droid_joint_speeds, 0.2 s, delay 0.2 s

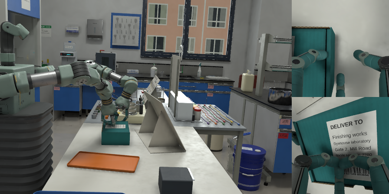R joints 104 -17 -120 68 -85 53 15, 510 232 922, 18 31 -93, -59 -73 -35, 0, tips 0 -10 132, 6 3 130, -7 2 132. L joints 102 37 -124 63 -94 111 107, 518 343 928, -37 -6 -93, -55 82 16, 59, tips 0 37 146, 32 -19 146, -32 -18 147. Torso joints 355. Base. Camera 638 -1428 1389, 3 98 -17, 100 -3 5

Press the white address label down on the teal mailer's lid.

[-0.17, -0.10, 0.05, -0.57, 0.10, 0.17, -0.57, 1.00, 0.000, 0.000, 0.000, 0.000, 0.000, 0.000, 0.000, 0.000, 0.000, 0.00, 0.00, 0.00, 0.00, 0.00, 0.00, 0.00, 0.53, 0.000, 0.000, 0.000, 0.000, 0.000, 0.000, 0.000, 0.000, 0.000, 0.000, 0.000, 0.000, 0.00]
